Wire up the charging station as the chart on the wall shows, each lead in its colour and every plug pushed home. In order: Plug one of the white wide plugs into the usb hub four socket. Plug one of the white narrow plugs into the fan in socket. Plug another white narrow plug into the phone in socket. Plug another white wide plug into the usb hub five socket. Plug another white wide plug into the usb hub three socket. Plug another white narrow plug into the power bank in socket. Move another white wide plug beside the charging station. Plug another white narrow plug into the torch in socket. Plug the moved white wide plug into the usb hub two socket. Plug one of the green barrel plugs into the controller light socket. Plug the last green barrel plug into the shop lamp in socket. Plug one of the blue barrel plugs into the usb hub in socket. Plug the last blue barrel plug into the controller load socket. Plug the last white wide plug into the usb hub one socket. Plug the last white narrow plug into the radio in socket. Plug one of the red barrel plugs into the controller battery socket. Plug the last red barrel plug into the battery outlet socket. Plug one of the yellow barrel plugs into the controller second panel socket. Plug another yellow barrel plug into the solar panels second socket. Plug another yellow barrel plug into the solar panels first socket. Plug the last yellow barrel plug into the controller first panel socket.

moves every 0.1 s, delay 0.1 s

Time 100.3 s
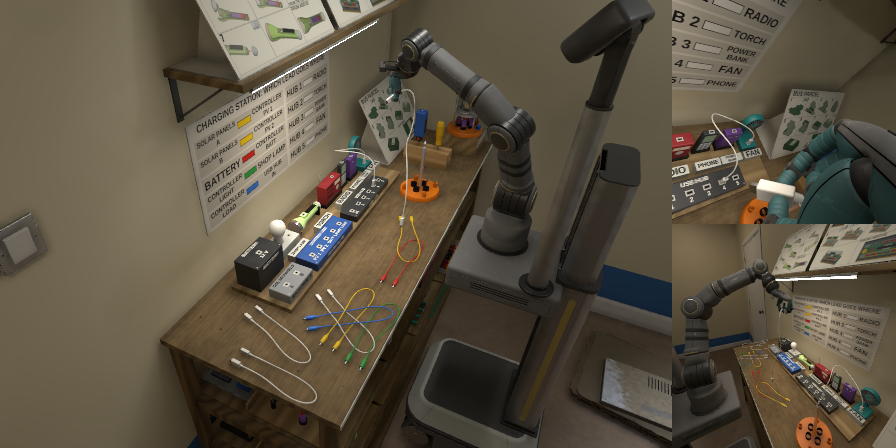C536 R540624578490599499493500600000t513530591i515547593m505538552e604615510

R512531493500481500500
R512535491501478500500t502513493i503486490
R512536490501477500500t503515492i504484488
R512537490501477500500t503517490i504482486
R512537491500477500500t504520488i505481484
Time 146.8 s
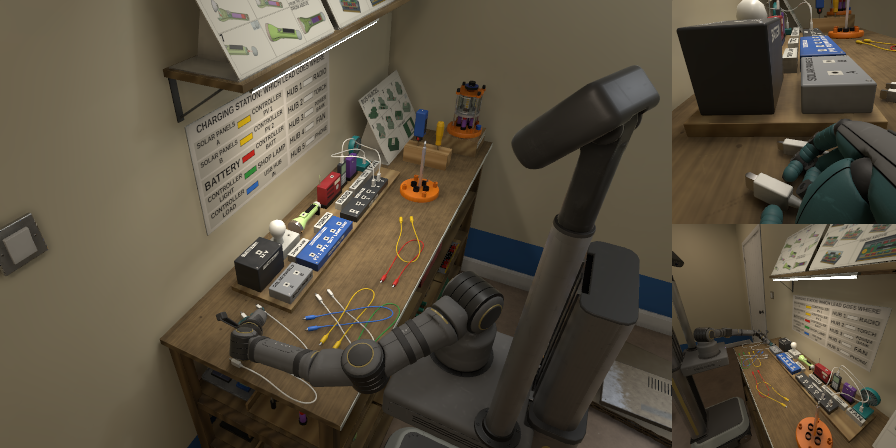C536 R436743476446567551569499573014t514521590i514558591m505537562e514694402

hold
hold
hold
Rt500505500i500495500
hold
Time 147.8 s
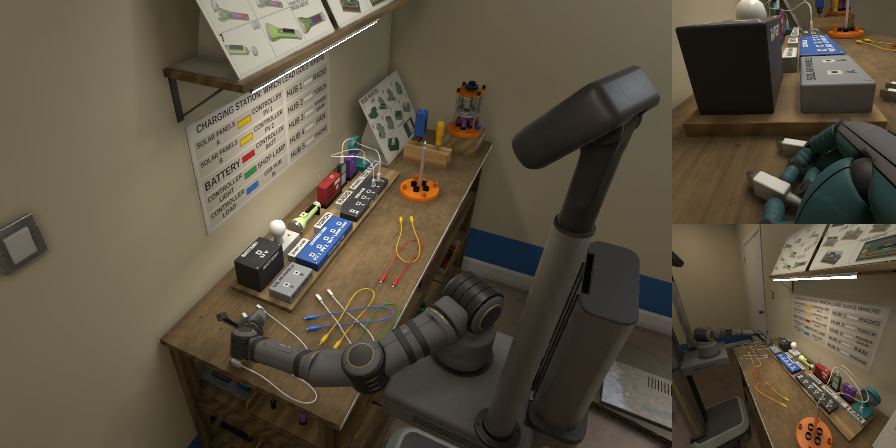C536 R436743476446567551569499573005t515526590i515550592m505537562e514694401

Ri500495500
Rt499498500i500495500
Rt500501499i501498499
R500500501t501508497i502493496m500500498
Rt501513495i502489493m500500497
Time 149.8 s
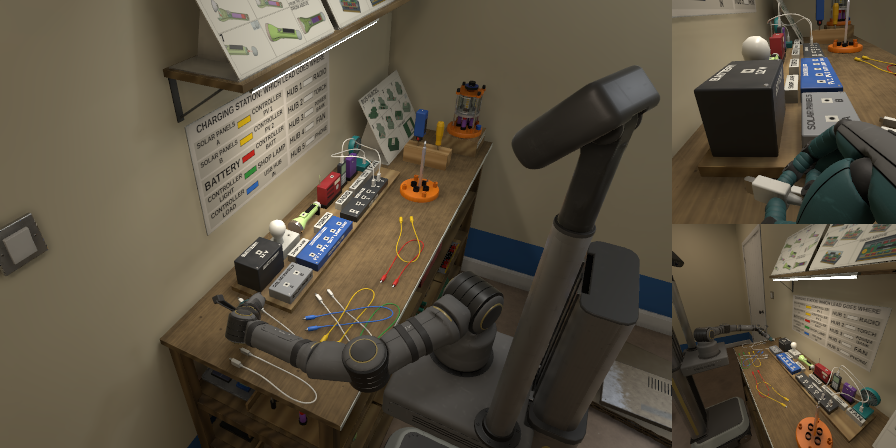C536 R436727476446567551569500573003t514527591i516545592m505539555e514687397

hold
hold
hold
R502495500500496501500t502509496i502492496m500499499
R504489499500491501500t502513494i502489493
R505481498500486501500t502513493i502488492
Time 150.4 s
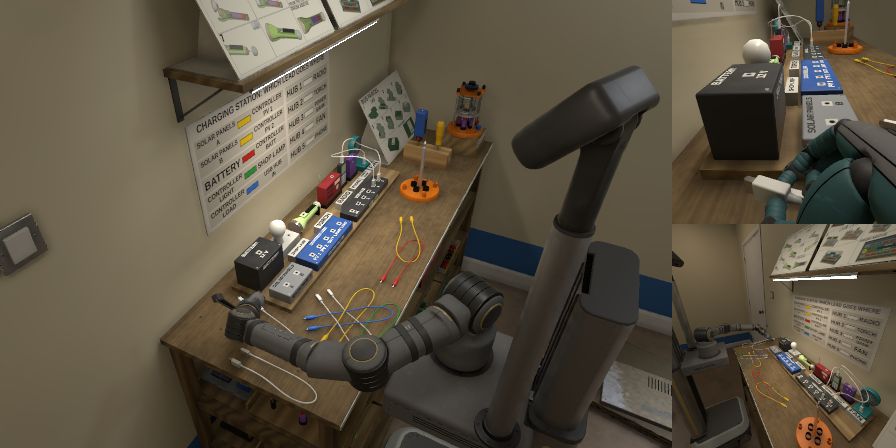C536 R436726476446567551568499573002t514527591i516545592m505538554e514686397

R506476497501483501500t502513493
R506474497501481502500
R507473497501480502500
R507473497501480502500e514464482
R508473497501480502500e513455488
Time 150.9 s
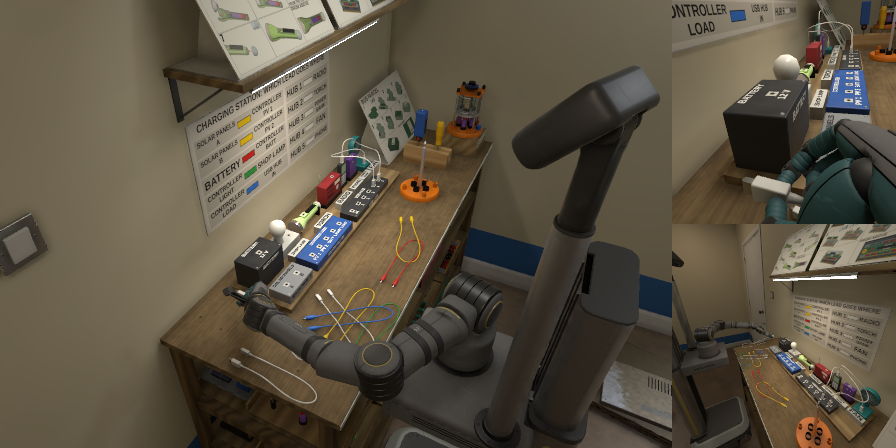C536 R438717474434565537549500587002t514527591i516545592m505538553e519677387

R508474497501480502500e512444496
R508474497501480502500t503515492i503487491e511431508
R507474497501480502500t503517491i503485489e513421522
R507474498500480501500t504520489i504483487e516416538
R506474497500479501500t504522487i505481485e520417552
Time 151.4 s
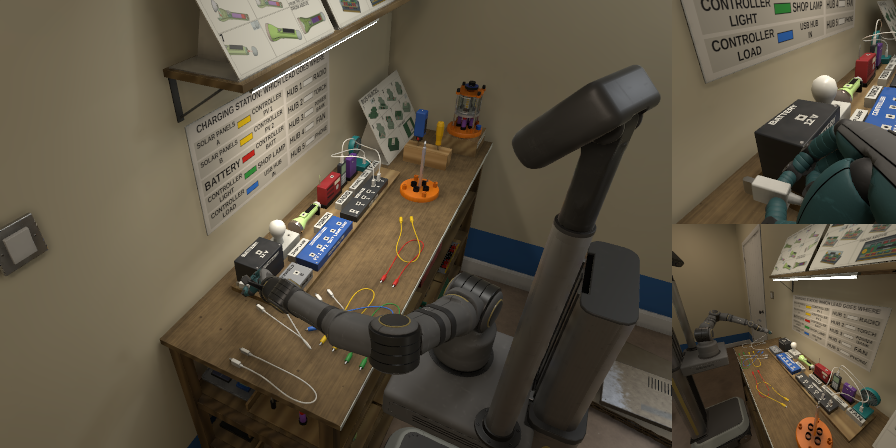C536 R440706472424563517522500598002t514527591i516545593m505538553e525653386

R506473497500479502500t504524484i505479482e525424561
R506473497500479502500t505526482i506477480e529435566
R506472496499479502500
R506471496499479502500
R507470495499479503500i506477479
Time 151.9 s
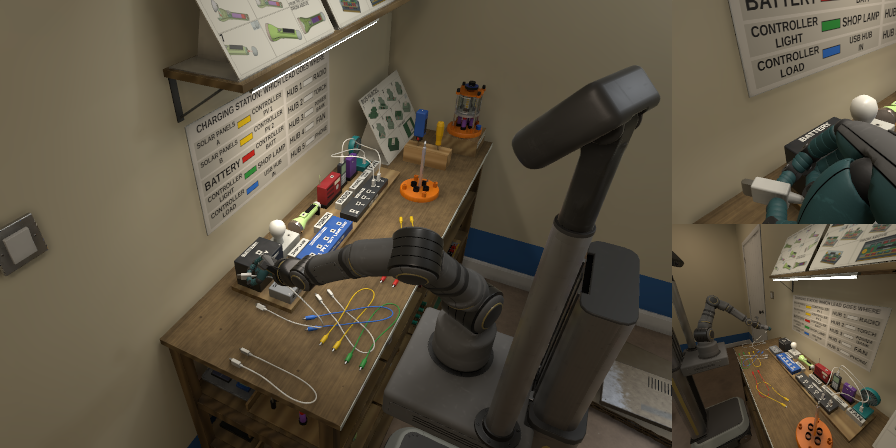C536 R443696469421561494492500600001t513528591i516545593m505538553e535623409

R509468495499479503500
R511467494499479503500
R514465493499479502500
R516463492499479502500
R519462491499479501500
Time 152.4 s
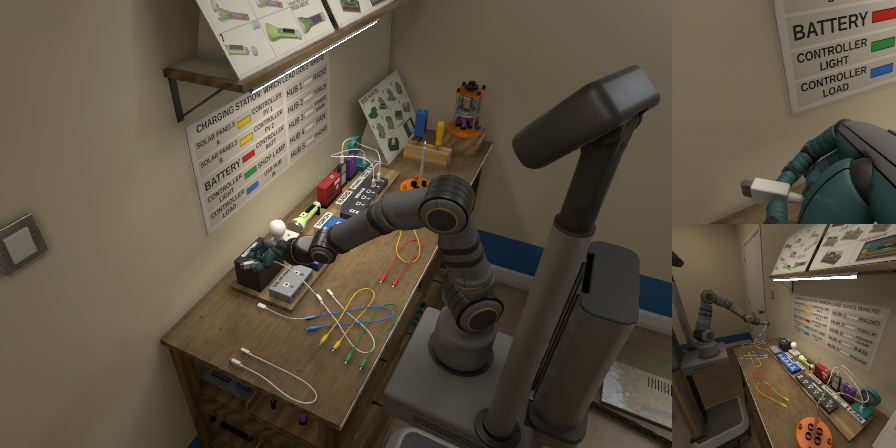C536 R447682466424558470462499593001t513528591i516546593m505538553e551612429

R522462491498479501500
R523463490498480500500
R524464490498480500500
R523464491498480500500
R523463491498480500500
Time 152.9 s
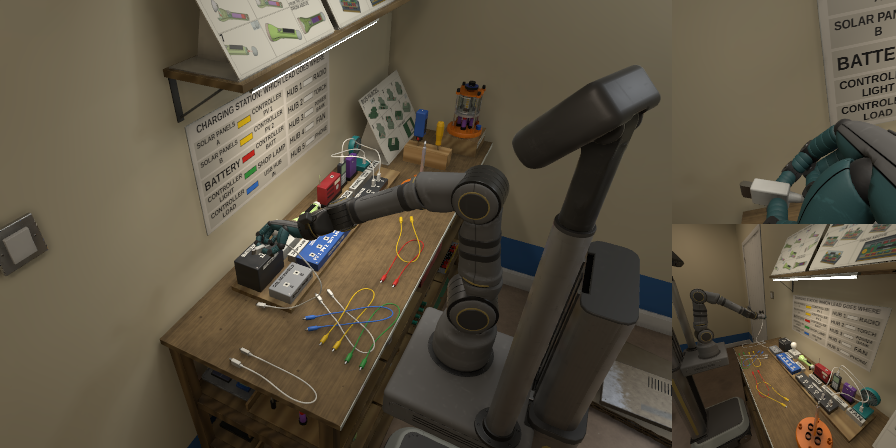C536 R456666460435556448436498577001t513528591i516546593m505538553e565609431

R522462491498480500500
R522462491498480500500
R522462491498480500500
R522462491497480500500
R522461491497480500500
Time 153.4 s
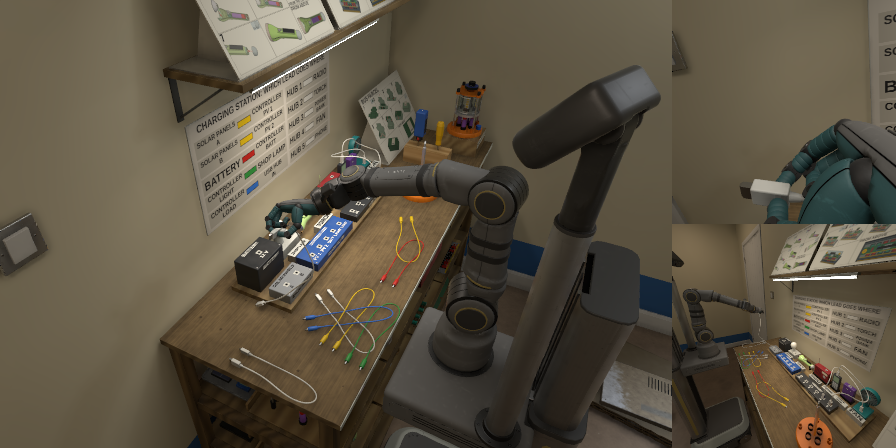C536 R466650454453554430417499555001t512528591i516546593m505538553e572609430

R522461491497479500500
R521461491498479500500
R520461491498480500500
R519463492498481500500
R517466492497483500500
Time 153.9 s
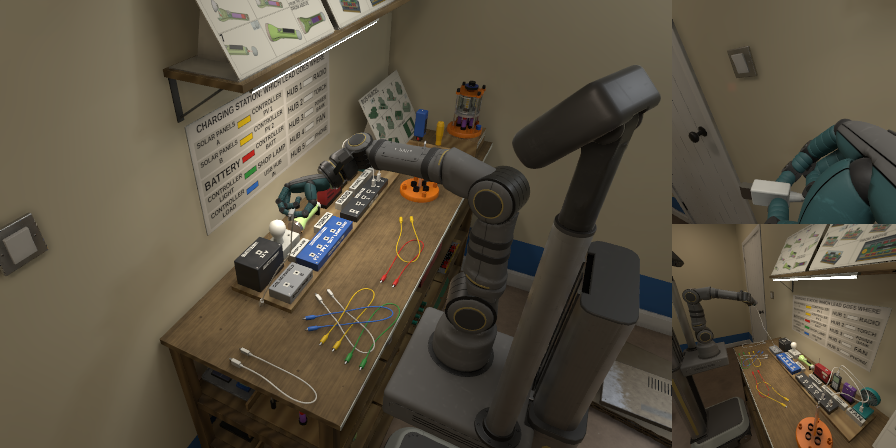C536 R476633449476552418404499528000t512529591i516546593m505538553e572609430

R514473493498486499500
R510480495498489499500
R506488498
Rt506524483i506477480
Rt505521487i505480484m500501499
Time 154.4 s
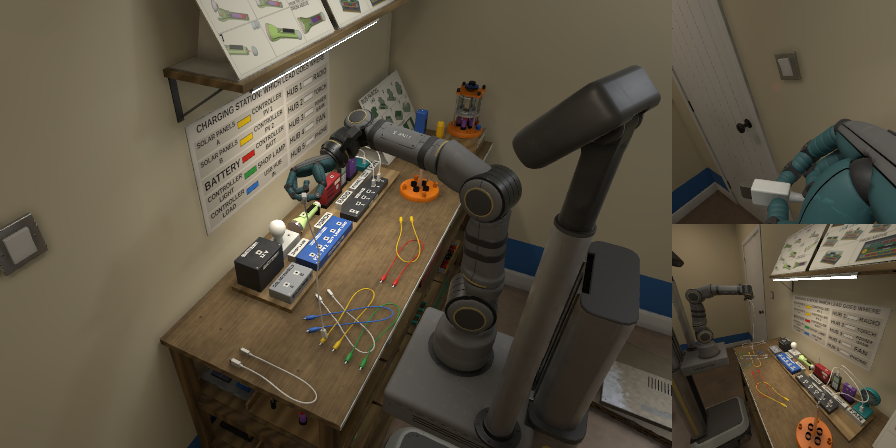C536 R482622445492550414400500509001t512529591i516546593m505538553e569609432

Rt504517491i503484488m500501498
Rt504514493i503486490
Rm501500500
Rm500499501
hold
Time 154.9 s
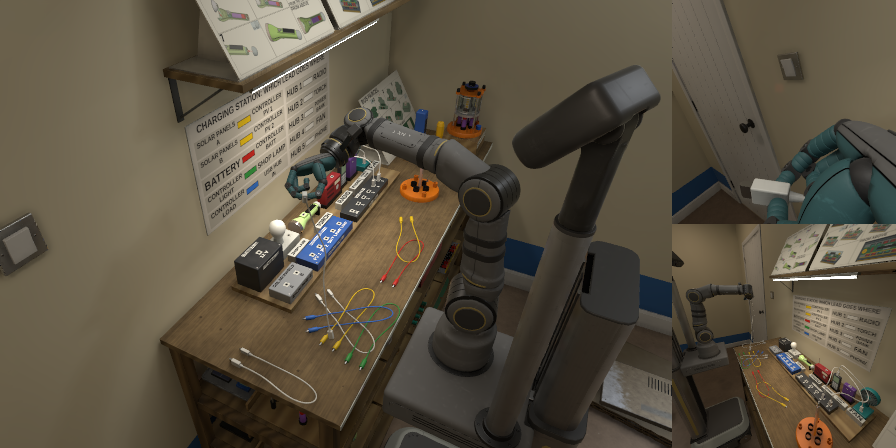C536 R483622446493550414400500508001t512528591i516546594m505539551e568609432

hold
R499500501
hold
hold
hold
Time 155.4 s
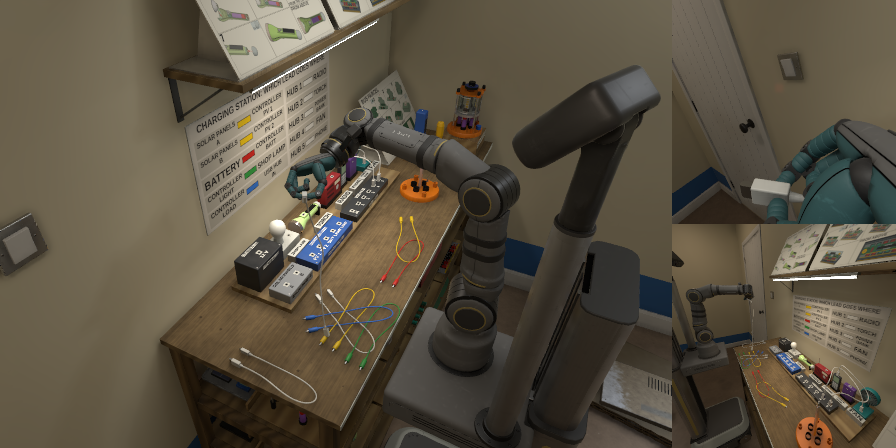C536 R482622446493550414400500508001t512528591i516546593m505538552e568609432

hold
hold
hold
hold
hold
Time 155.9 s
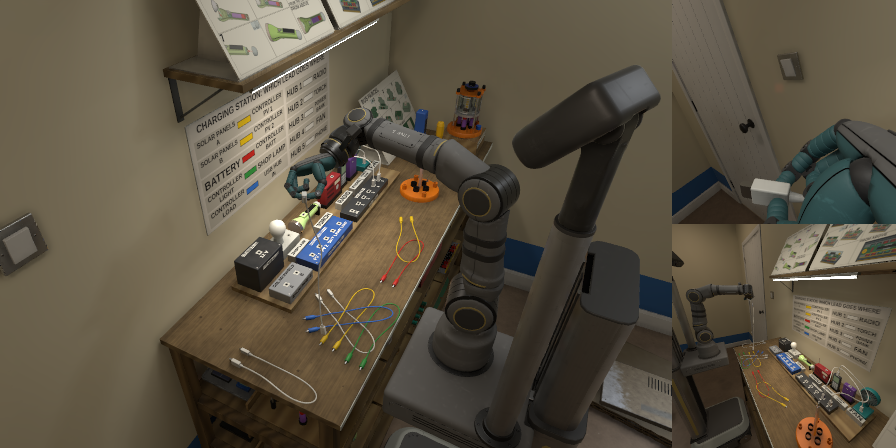C536 R482622446493550414400500508001t512528591i516546593m505538552e568609432

hold
hold
hold
hold
hold
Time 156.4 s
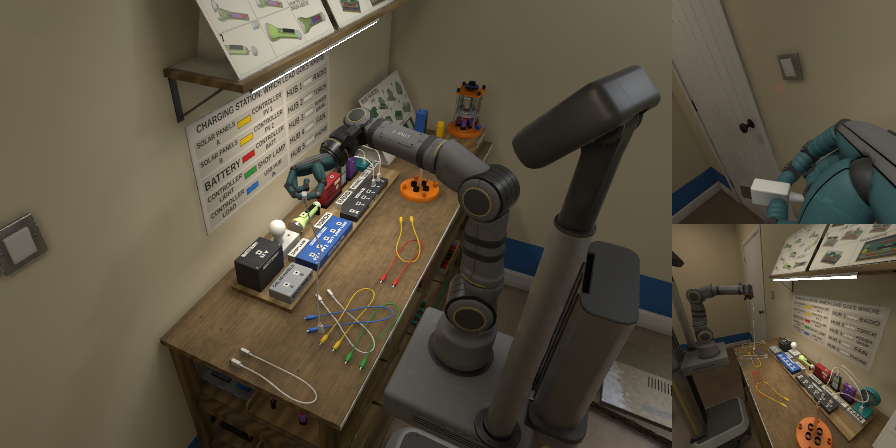C536 R482622446493550414400500508001t512528591i516546593m505538552e568609432

hold
hold
hold
hold
hold
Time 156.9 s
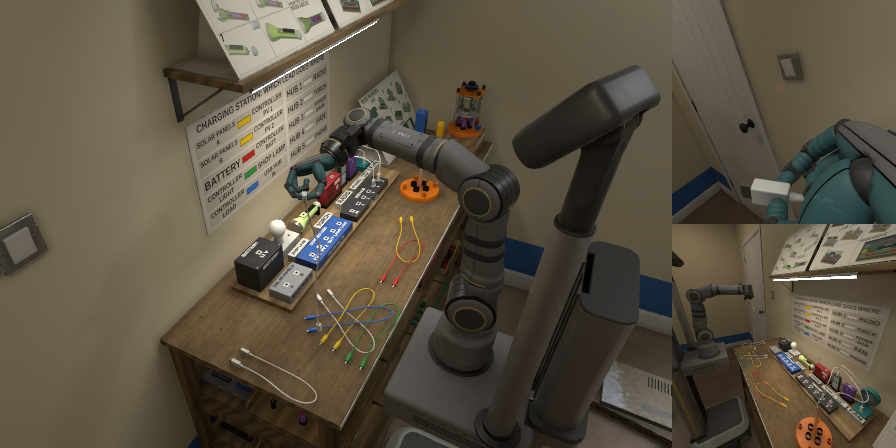C536 R482622446493550414400500508001t512528591i516546593m505538552e568609432

B500495500
B500485500
B500473500
B500462500
B500452500
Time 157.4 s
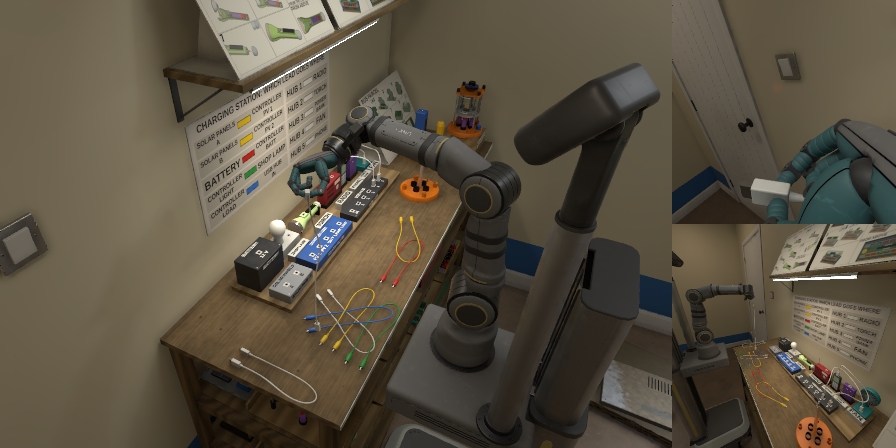C536 R485622450493550414400500508001t512528591i516546593m505538552e571609437

B500444500
B500438500
B500433500
B500430500
B500428500
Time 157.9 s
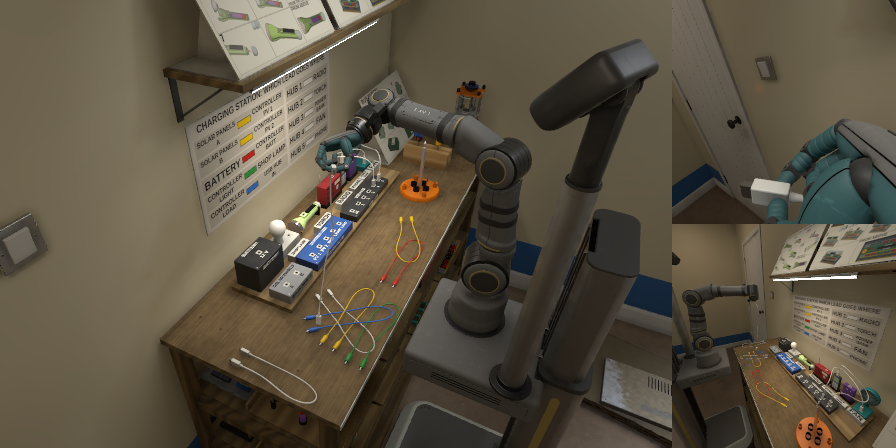C536 R499622476493550414400500508001t512528591i516546593m505538552e585609462

B500429500
B500432500
B500438500
B500444500
B500452500
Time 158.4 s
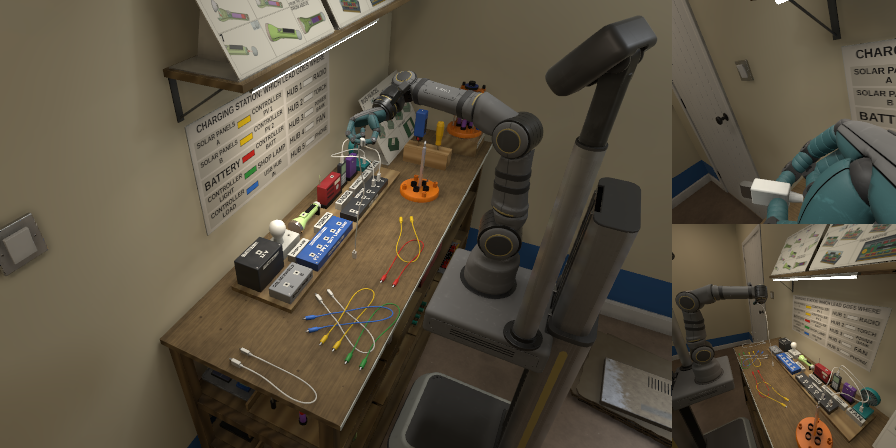C536 R516622507493550413400500508001t512528591i516546593m505538552e601609493

R499500499 B500461500
B500472500
B500484500
hold
hold
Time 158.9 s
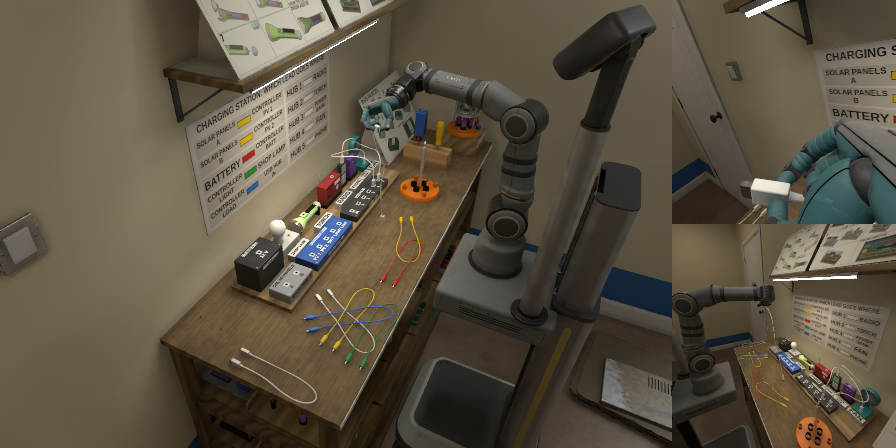C536 R524622523493550413400500508001t512528591i516546593m505538552e610609509

hold
hold
hold
hold
hold
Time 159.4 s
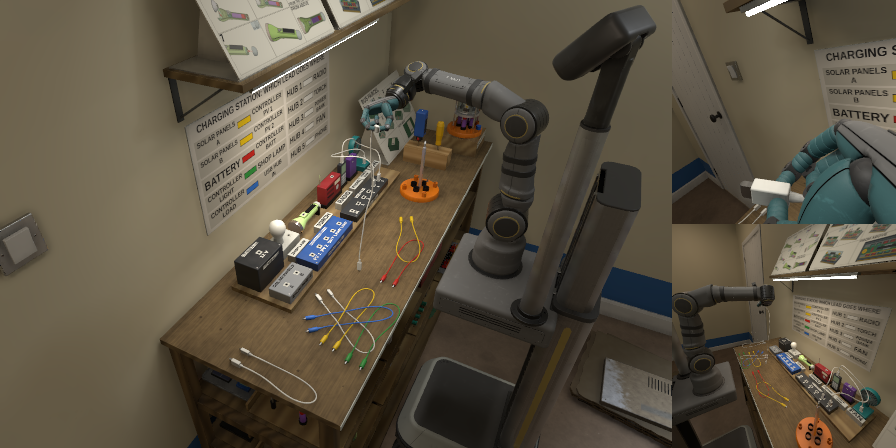C536 R524622523493550414400500508001t512528591i516546593m505538552e610609509

hold
hold
hold
R506500510500501501500
R514502520500503502500
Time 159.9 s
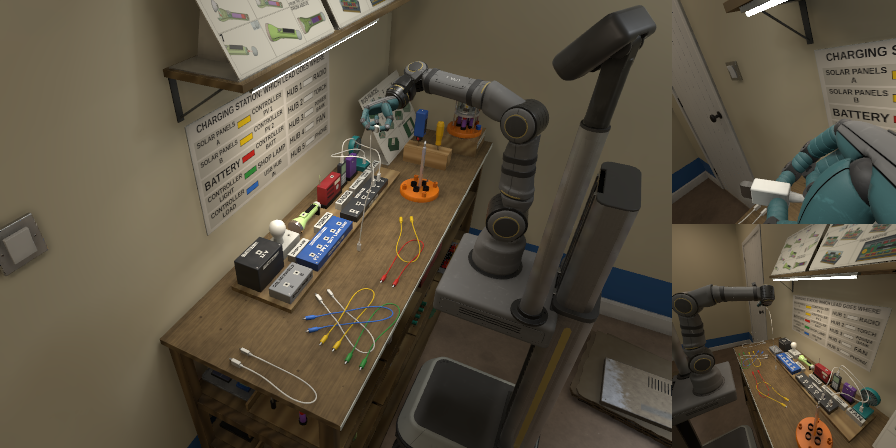C536 R524622523493550414400500508001t512528591i516546593m505538552e610609509

R524504535501507503500
R529510544501510504500
R528523545501511504500
R521539539501511504500
R512552529501509503500t504517491i503484488
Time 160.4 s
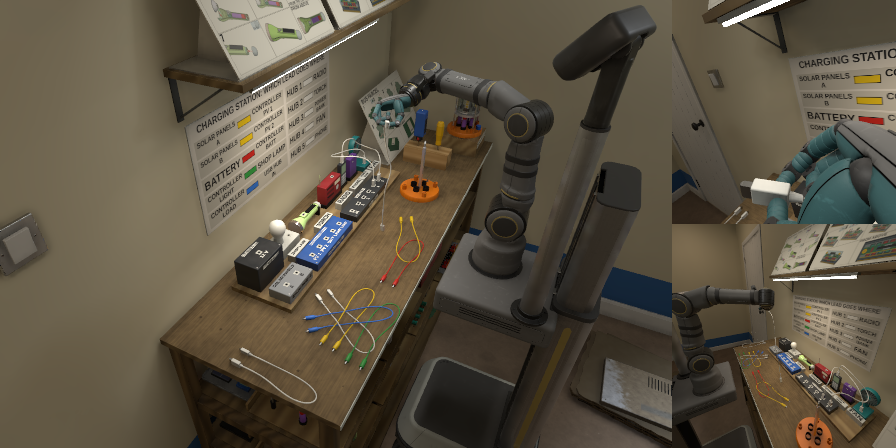C536 R533625536482550415402496518001t512528591i516546593m505538552e612609509

R505559522502507502500t504519489i504482486
R502562520505506500500t505521487i505480484
R501561522509506499500t505523484i505478481
R501554526514506497500t506525483i506477479
R501546529518505495500t506526482i506476478
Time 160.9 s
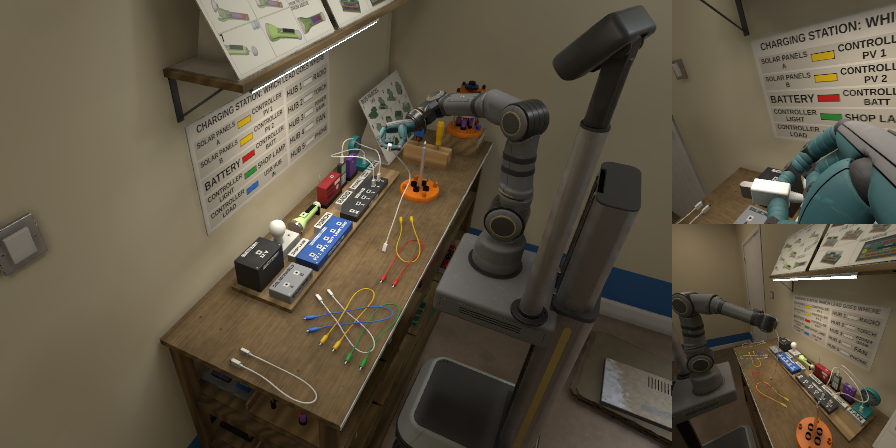C536 R535649546471553420405492529001t512528591i515546594m505538552e610609511

R501538531521505494500
R501533531522505493500t506526481
R501530532523505493500
R501529532522505493500
R501528532522504493500
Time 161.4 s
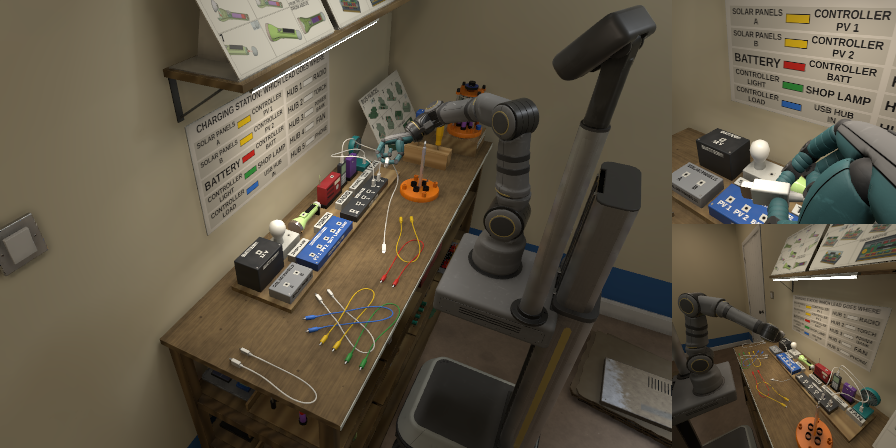C536 R536666559471575440406491533000t512529591i516546594m505538552e605610514

R501528531522505493500
R501529531522505492500
R501529530522505492500
R501528531522505492500
R501527531522505492500
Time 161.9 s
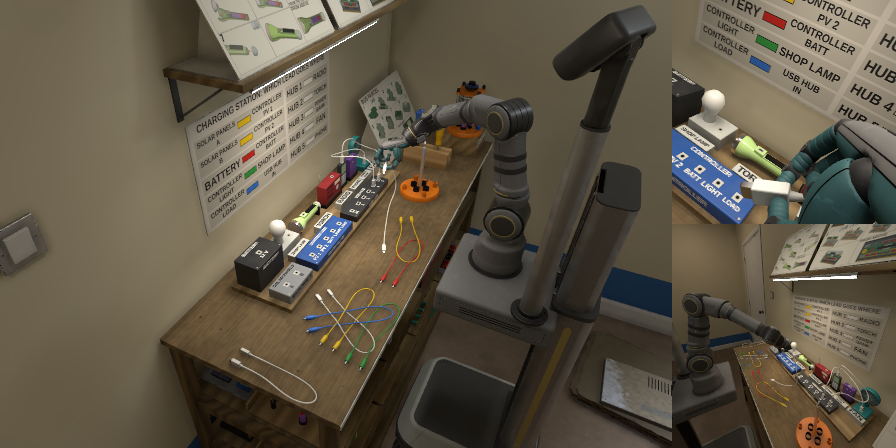C536 R537679574477592469407490536000t512529591i516546594m505538552e603610516

R501526531522505492500
R501525530522505492500
R501523530521505492500
R501521531521504492500
R501520531521504492500
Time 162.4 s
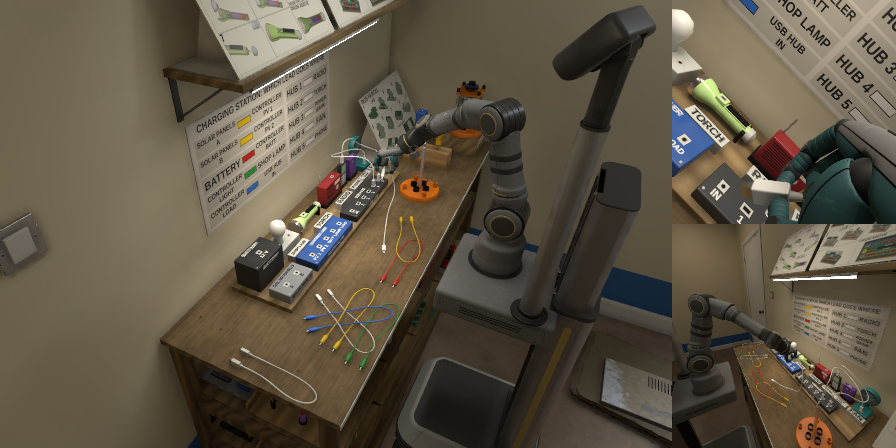C536 R538690587488599500409489539000t512529591i516546594m505538552e599611517

R501520531522504492500
R501520530522505492500
R501519530522505492500
R501519529521505491500e480509509
R501520528519505491500e468513503
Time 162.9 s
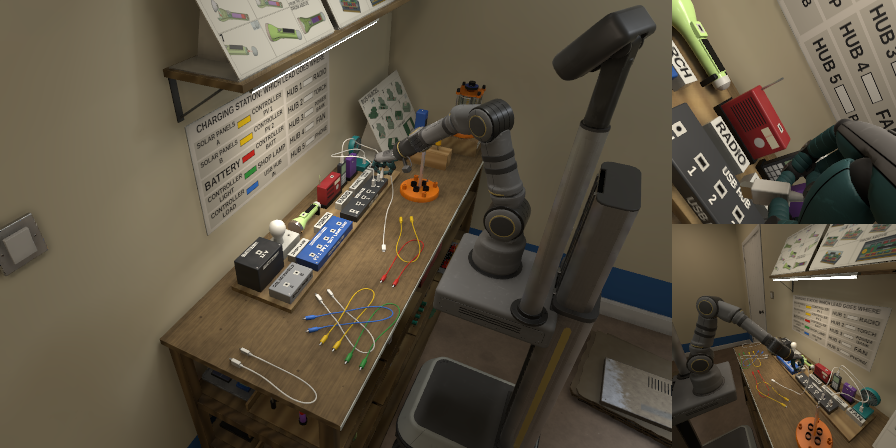C536 R539699601500595531410487541000t512529591i516546594m505538552e593614521

R501521528519505491500
R501520530520505491500
R497520534522505491500
R492520536523504491500
R483522533518503494500
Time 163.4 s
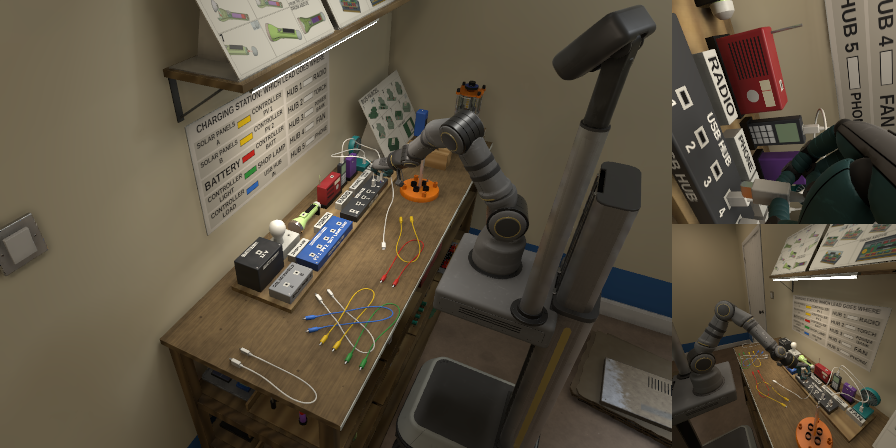C536 R540708614516583554411488544000t512529591i516546594m505538552e574623520

R475522527512502496500
R474519520506501499500
R478515514
R486509508
Rt507525482
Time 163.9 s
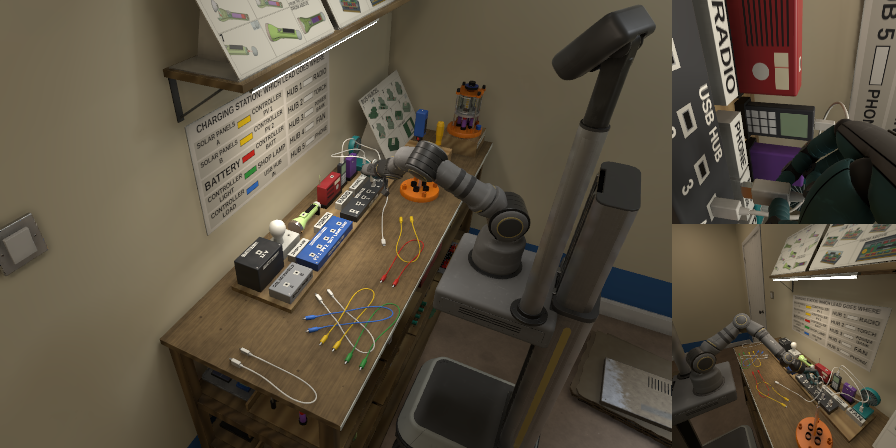C536 R532716625523571566412487545000t512529591i516546594m505538552e557642519

Rt506522486i505479482
Rt505518490i504482487m500501499
Rt504514492i503485489
hold
hold
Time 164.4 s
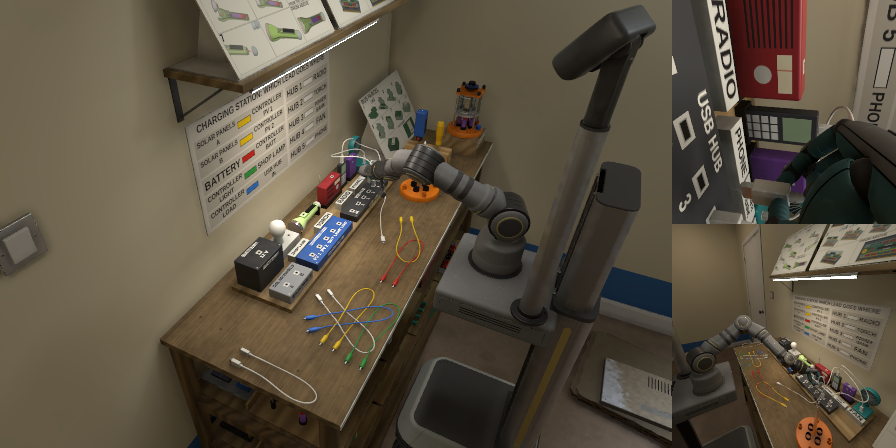C536 R530717626522571567412486544001t512529591i516546594m505538552e556644520

hold
Ri503486490m500499501
hold
hold
hold
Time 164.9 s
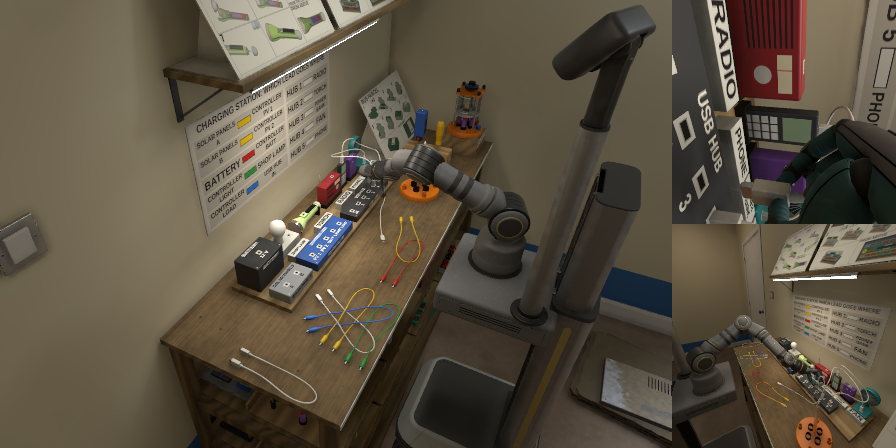C536 R530717626522571567411486544001t512529591i515546594m505538552e556644520

hold
hold
hold
hold
hold
